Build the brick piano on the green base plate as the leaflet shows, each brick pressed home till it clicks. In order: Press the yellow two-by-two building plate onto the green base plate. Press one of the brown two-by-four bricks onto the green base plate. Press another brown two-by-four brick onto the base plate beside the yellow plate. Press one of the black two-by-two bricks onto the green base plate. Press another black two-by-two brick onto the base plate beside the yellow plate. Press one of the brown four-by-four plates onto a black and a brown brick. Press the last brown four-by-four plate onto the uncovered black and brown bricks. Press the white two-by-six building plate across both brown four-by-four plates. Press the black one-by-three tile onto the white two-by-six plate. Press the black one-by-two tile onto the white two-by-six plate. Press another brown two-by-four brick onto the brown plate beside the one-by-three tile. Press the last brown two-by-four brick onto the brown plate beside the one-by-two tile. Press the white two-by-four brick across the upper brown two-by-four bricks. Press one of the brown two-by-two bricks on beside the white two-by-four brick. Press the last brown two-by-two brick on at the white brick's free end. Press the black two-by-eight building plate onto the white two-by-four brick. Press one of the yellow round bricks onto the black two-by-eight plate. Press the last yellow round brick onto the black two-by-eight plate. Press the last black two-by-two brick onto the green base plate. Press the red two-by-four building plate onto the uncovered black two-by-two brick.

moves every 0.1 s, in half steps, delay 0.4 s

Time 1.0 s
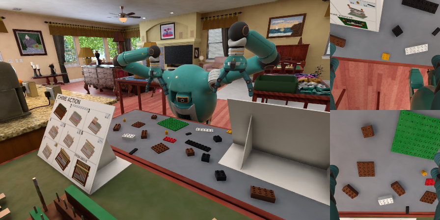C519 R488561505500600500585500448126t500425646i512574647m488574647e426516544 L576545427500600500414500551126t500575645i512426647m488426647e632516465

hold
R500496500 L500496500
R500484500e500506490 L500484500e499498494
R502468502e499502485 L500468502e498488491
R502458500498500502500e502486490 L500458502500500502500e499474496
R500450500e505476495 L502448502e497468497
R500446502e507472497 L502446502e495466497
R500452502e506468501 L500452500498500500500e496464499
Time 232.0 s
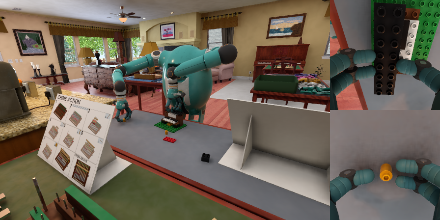C519 R431610508500600500551500586022t500480629i512519631m488519631e415536579 L514590490500600500431500427025t500523630i512481630m488481630e578508461

Rt500504500i500495500m500495500
Rt500504500i500495500m500495500
Rt500504500i500495500m500495500
Rt500500499i500499499m500499499
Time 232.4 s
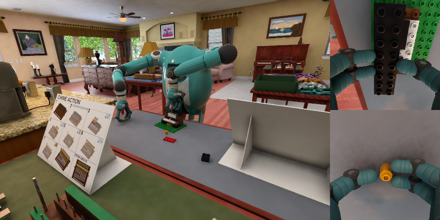C519 R431610508500600500551500586014t500483630i512514631m488513631e415536579 L514590490500600500431500427025t500523630i512481630m488481630e578508461

Rt500503498i500498498m500498498
Rt500505496i500496497m500496497
Rt500506496i500495497
Rt500506497i500494497m500494497
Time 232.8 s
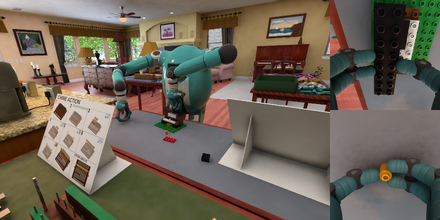C519 R431610508500600500551500586007t500486630i512510632m488510631e415536579 L514590490500600500431500427025t500523630i512481630m488481630e578508461

hold
hold
L498498500498502500500
R500498500 L498498502498502502500
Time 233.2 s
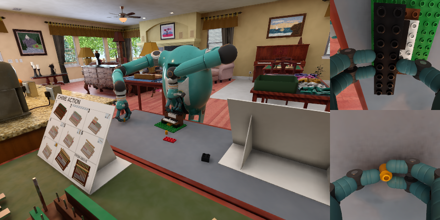C519 R431610508500600500551500586006t500486629i512510631m488510630e415536579 L514590490500600500431500427025t500523630i512481630m488481630e578508461

L498498502498502502500
R500496500 L500498502498502502500
R500494500
R500492500e498488498
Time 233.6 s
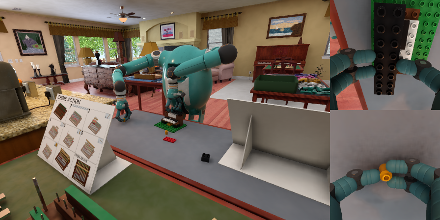C519 R431610508500600500551500586006t500486629i512509631m488509631e415536579 L514589490500600499431499428025t500523630i512481630m488481630e578508461

R500486500
R500474500502502500500 L500500500
R513462499502504498500
R530454495502506498500
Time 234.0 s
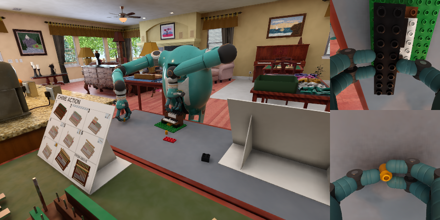C519 R431609508500600500551500586006t500486629i512509631m488509631e415535579 L514589491499600498430498429025t500523630i512481630m488481630e578508461

R554456488503508497500
R580464483505510497500
R595472481505510497500
R601476478505510495500
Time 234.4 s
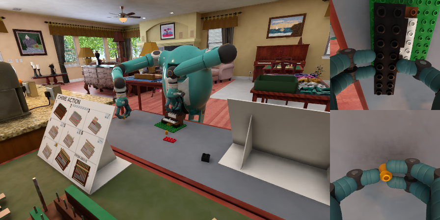C519 R433602508501600501553499585006t500486629i512509631m488509631e414531578 L514589491499600498430498429025t500523630i512481630m488481630e578507462

R603478479505510495500
R601482480503510497500
R584488482503508497500
R563496486503506497500
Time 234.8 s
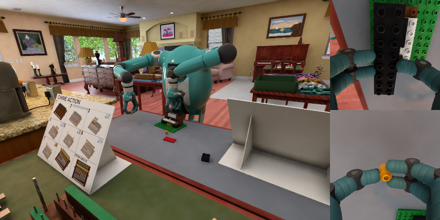C519 R451595504503600504559495580006t500486629i512509631m488509631e419531568 L514589490499600498430498429025t500523630i512481630m488481630e578507462

R537508492502506498500
R515516497
R502512498
R500504500
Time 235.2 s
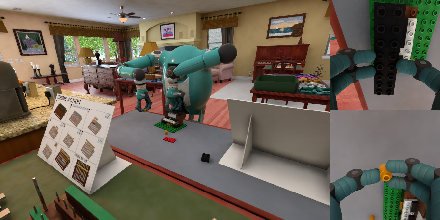C519 R471592500506600506564491576006t500486629i512509631m488509631e427532558 L514589490499600498430498429025t500523630i512481630m488481630e578507462

hold
hold
hold
L500504500
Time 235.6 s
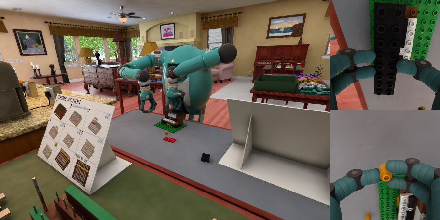C519 R475594500507600507566491575006t500486629i512509631m488509631e428534556 L514589491499600498430498429025t500523630i512481630m488481630e578507462

L500510500500498502500
L498510500
L498508500
Rt500505498m500494496 L500508500
L500508500
hold
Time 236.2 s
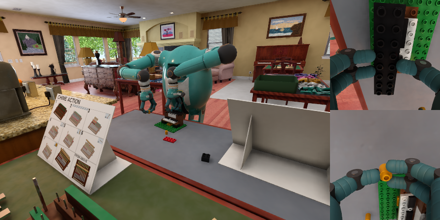C519 R475594500507600507566491575006t500486629i512509631m488509631e428534557 L514590491498600498431497428025t500523630i512481630m488481630e578509461

hold
L500504500
L500508500t500485491i500512494m500511496
L500512500t500483489i500514493m500513495
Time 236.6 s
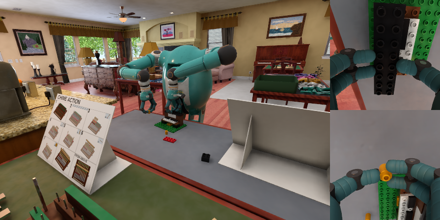C519 R475594500507600507566491575006t500486629i512509631m488509630e428534557 L514592490498600498431497428025t500523630i512481630m488481630e578509461

L500514500
L500516500
L500518500
L500520500t500484491m500514493
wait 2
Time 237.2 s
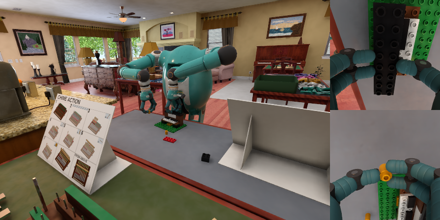C519 R475594500507600507566491575006t500486629i512509631m488509630e428534557 L514592490498600498431497428025t500523629i512480630m488480630e578509461

hold
L500512500
L500506500t500487494i500511496m500511496
L500502500t500496498i500504499m500504499
L500500500t500501500i500499500m500499500
Lt500502500i500498500m500498500
L500500500
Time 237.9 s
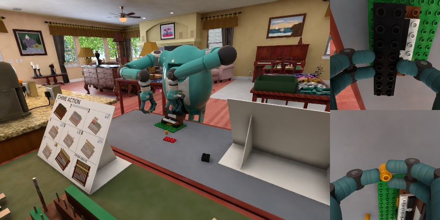C519 R475594500507600507566490575006t500486629i512509631m488509630e428534556 L514592490498600498431497428026t500523628i512480629m488480629e578510461

L500498500t500501500e496490501
L500496500t500494501i500503501m500503501e496490501
L500496500i500504501m500504501
Li500504501m500504501
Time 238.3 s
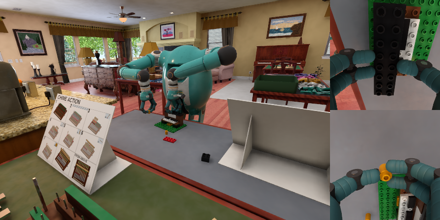C519 R475594500507600507566491575006t500486629i512509631m488509630e428534556 L514592490498600498431497428028t500524628i512479629m488479630e578510461

Lt500497498i500502498m500503498
Lt500490494i500508495m500508495
Lt500484490i500513493m500513492
Rt500505499i500494496m500493496 L500502500t500482489i500514493m500515492
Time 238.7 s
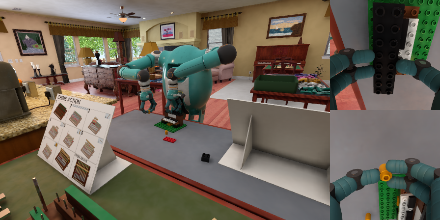C519 R475594500507600507566491575006t500486629i512509631m488509630e428534556 L514591490498600498431497428025t500522630i512480631m488480631e578508461

L500510500501500496500i500515492m500516492
L500520500503500495500t500482489
L500526500505500495500
L502532500507498495500i500516493
L502534500505498495500
L502536500
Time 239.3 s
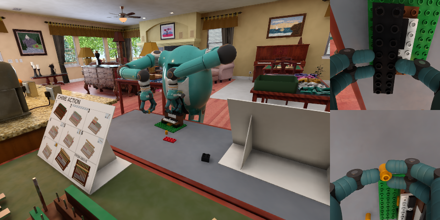C519 R475593500506600507566491575006t500486630i512509630m488509630e428534556 L514591490499600498431498428025t500521629i512479630m488479631e577508462

L502534502
Lt500484494i500516494m500516494
hold
hold
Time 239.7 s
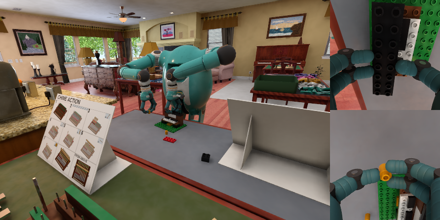C519 R475594500507600507566490575006t500486630i512509630m488509630e428534556 L513593490501600501431502428025t500521626i512479630m488479630e576510462

L503532503497500503500
L503532503492500508500
L503534503492500508500t500485495i500514495m500514495
L503534503492500506500t500487497i500512497m500512497
Lt500489498i500510498m500510498
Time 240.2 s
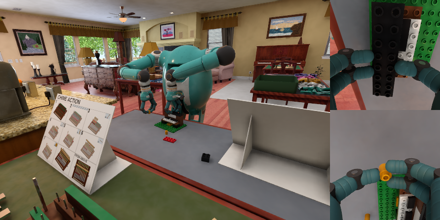C519 R475594500507600507566490575006t500486630i512509630m488509630e428534556 L513593490500600500431500428025t500521626i512479629m488479629e576510461

Lt500492499i500507500m500508500
Lt500494501i500505501m500505501
Lt500496502i500503502m500503502
L502528500
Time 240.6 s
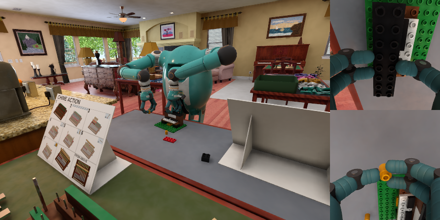C519 R475594500507600507566490575006t500486630i512509630m488509630e428534556 L513593490495600494431492428025t500522627i512480628m488480628e578510461

L502512502508500494500
L502496500513500489500t500497502i500504500
L502490500t500499500i500501499m500502499
L502486500500500500500t500500497i500500499m500500499
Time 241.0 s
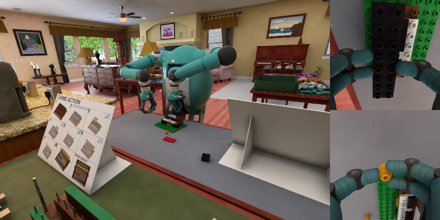C519 R475594500507600507566490575006t500486630i512509630m488509630e428534556 L513594490494600493431491428026t500521625i512478630m488478630e578510461

L500484500t500500497
L500490502
hold
Rt500506497i500495498 L500500500
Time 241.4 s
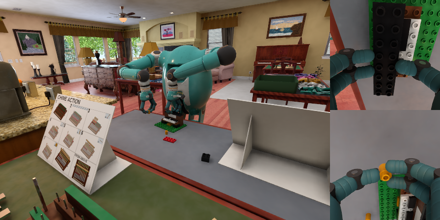C519 R474594499506600507566491575006t500486630i512509630m488509630e428534556 L514592490499600498431498428025t500522627i512479630m488480630e578509461

hold
Lt500498498
hold
L500500500
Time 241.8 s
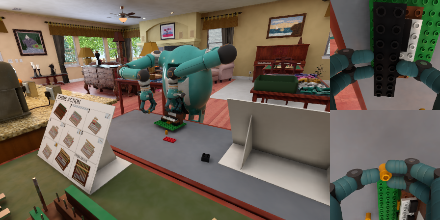C519 R474593500506600507566491575006t500486630i512509630m488509630e428534556 L514590490498600498431497428027t500522626i512479630m488479630e578508461

L500498500t500498498
L500496500
L500496502
Lt500498497
R500502500 L500500500
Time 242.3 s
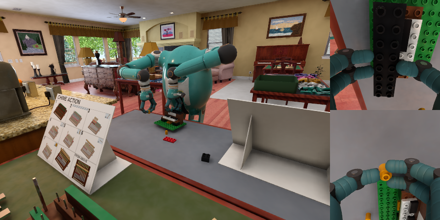C519 R474593500506600507566491575006t500486630i512509631m488509630e428534556 L514590490498600498431497428027t500522626i512479630m488479630e578508461

hold
hold
Lt500497498m500500501
Lt500499498i500498500m500498500
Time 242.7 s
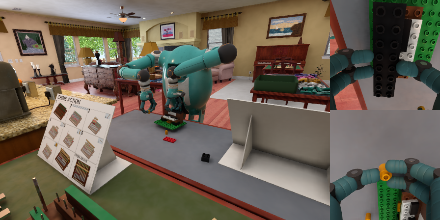C519 R475594500506600507566491575006t500486630i512509631m488509630e428534556 L514589490498600498431497428027t500522625i512478630m488478630e578507461

L500502500
L498506500t500501499i500496500m500496500
Lt500503500
Lt500503501
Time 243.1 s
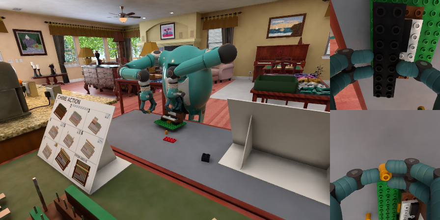C519 R474594500507600507566491575006t500486630i512509631m488509630e428534556 L514589490498600498431497428027t500522625i512478630m488478630e578508461

Lt500503501
hold
hold
Lt500503500i500497500m500497500
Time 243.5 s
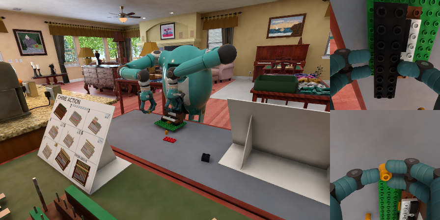C519 R474594500507600507566491575006t500486630i512509631m488509630e428534556 L513590490498600498431497428033t500525625i512474630m488474630e578508461

Lt500505502i500496500m500496500
L498500498t500506503
Lt500505504
Lt500505504i500497501m500497501
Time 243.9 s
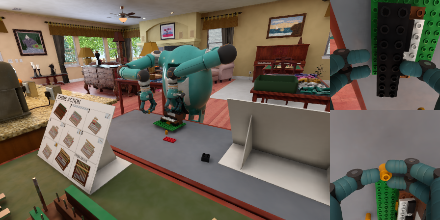C519 R475594500507600507566491575006t500486630i512509631m488509630e428534556 L513590490498600498431497428037t500527626i512474630m488474630e578508461

L500498500t500504504
L498496500t500504505i500495504m500495504
L498494500t500505505
L498494498t500505505i500496505m500496505
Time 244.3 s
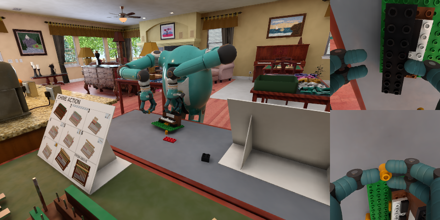C519 R474594500507600507566491575006t500486630i512509631m488509630e428534556 L513590490498600498431497428047t500534631i512470630m488470631e578508461

L498494498t500507506i500497504m500497504
L498494498i500497504m500497504
L498496498t500507505i500497504m500497504
L500496498t500505502i500498503
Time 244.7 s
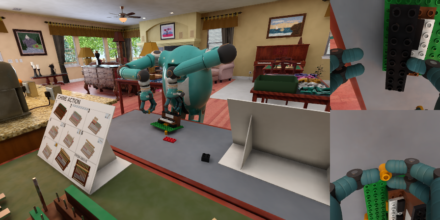C519 R475594500507600507566491575006t500486630i512509631m488509630e428534556 L513589490498600498431497428057t500538636i512465635m488465635e578507462

L500498498t500502502i500498504m500498504
L498496500t500498500
L498494500t500497499
L500492500
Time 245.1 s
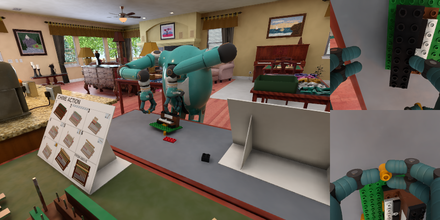C519 R475594500507600507566491575006t500486630i512509631m488509630e428534556 L513588489498600498431497428067t500545642i512460640m488460640e578507462

hold
hold
hold
L500498500
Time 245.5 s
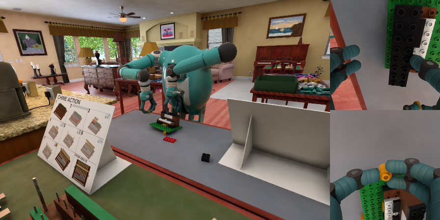C519 R475594500507600507566491575006t500486630i512509631m488509630e428534556 L512586489498600498431497428066t500542642i512459643m488459643e578506462

L500494500e498488502
Re498492500 L500492500
L500494500
L500496500
hold
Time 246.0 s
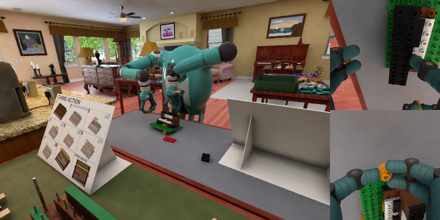C519 R475594500507600507566490575006t500486630i512509631m488509630e428534556 L513585489498600498431497428066t500542641i512459643m488459643e578505462

hold
hold
L495504495495500503500t500495495i500508489m500508489
L492508490492498506500t500490489i500511488m500511488
L491512488492498508500t500491495i500500501m500500501
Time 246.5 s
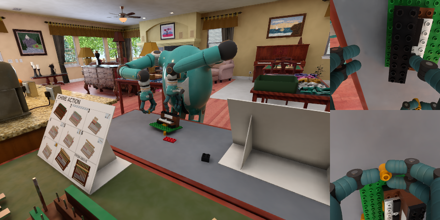C519 R474594500507600507566491575006t500486630i512509631m488509630e428533556 L513585489498600498431497428066t500542641i512459643m488459643e578504462

L489512485491498510500i500501503m500500503
L491510488492498508500t500503501i500503496m500503496
L494508492492498506500t500503497i500503493m500503493
L495516495t500500495i500501494m500501494
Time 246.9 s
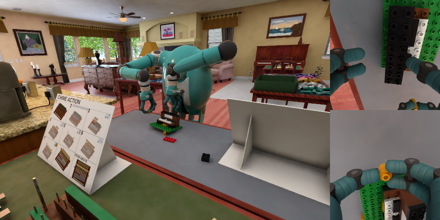C519 R474594500507600507566491575006t500486630i512509631m488509630e428533556 L511586487494600493432491428049t500533634i512467635m488467635e578505462

L495524495t500499498i500498500m500498500
L497528495t500494498i500503500m500503500
L497528497t500498500i500501499m500499500
L498524500t500498501i500504498m500503499
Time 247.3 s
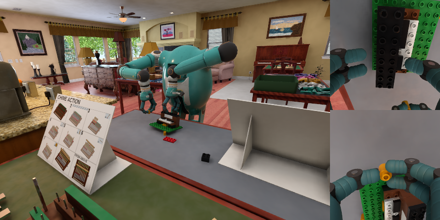C519 R475594500507600507566491575006t500486630i512509631m488509630e428533556 L509589485490599488433484427048t500534632i512469631m488469632e578506462

L498518500t500501499i500500499m500501499
L498512498m500501499
L498508498
hold
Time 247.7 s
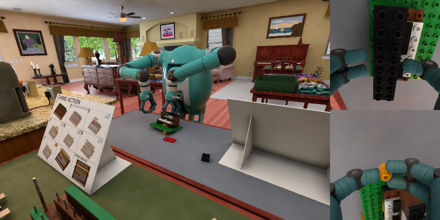C519 R475594500507600507566491575006t500486630i512509631m488509630e428533556 L509594484490599488433484427044t500531631i512471630m488469631e577510461

hold
Rt500506496i500496498m500494496 Lt500495500i500504500m500504500
Lt500494500m500505500
Li500505500m500505500
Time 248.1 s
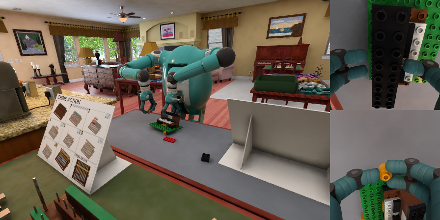C519 R475594500507600507566491575006t500486630i512509631m488509630e428533556 L508596484490599488433484427044t500531630i512470630m488470631e576512461

Lt500497500i500504500m500505500
Lt500498500i500504501m500505500
Lt500501500i500504501m500505500
Lt500503500i500505500m500505500
Li500505500m500499500
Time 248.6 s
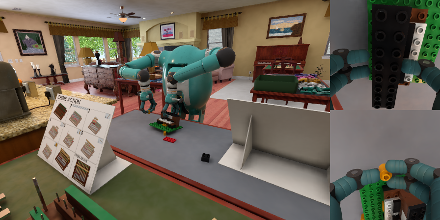C519 R475594500507600507566491575006t500486629i512509631m488509630e428533556 L508596484490599488433484427034t500526630i512475630m488475631e576512461

Li500505500m500499500
Lt500498500i500501500m500501500
Lt500493498i500503498m500505498
Lt500489496i500505497m500508497
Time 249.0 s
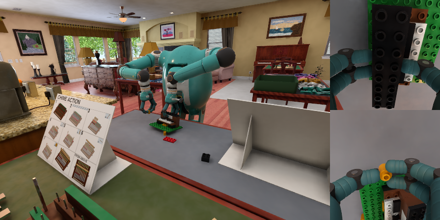C519 R475594500507600507566491575006t500486629i512509631m488509630e428533556 L508596484490599488433484427030t500527630i512480631m488480631e577512461

Lt500488495i500508495m500509496
hold
Lt500489496i500510496m500509497
Lt500489495
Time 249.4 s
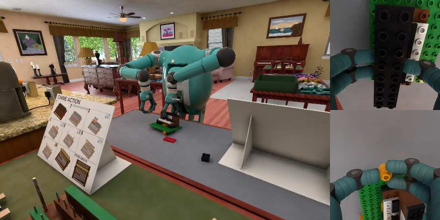C519 R475594500507600507566491575006t500486629i512509631m488509630e428533556 L508596484490599488433484427028t500526630i512481631m488481630e577512461

hold
hold
L500498500
L500496500
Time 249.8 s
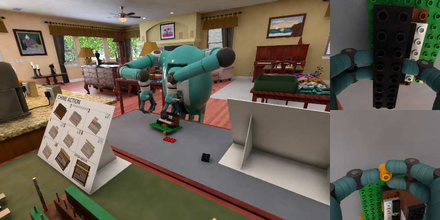C519 R475594500507600507566491575006t500486629i512509631m488509630e428533556 L508596484490599488433484427026t500525630i512482630m488481630e577512461

L500492500
L500490500
L502490502
L505492505
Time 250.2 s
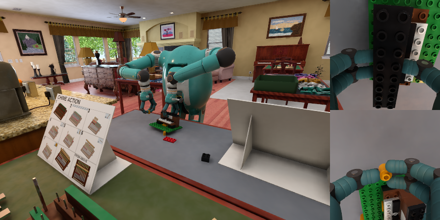C519 R475594500507600507566491575006t500486629i512509631m488509630e428533556 L508596484490599488433484427026t500525630i512482631m488481630e577512461

L510494510
L515496514502500498500
L517500516505500495500
L515502516508500492500
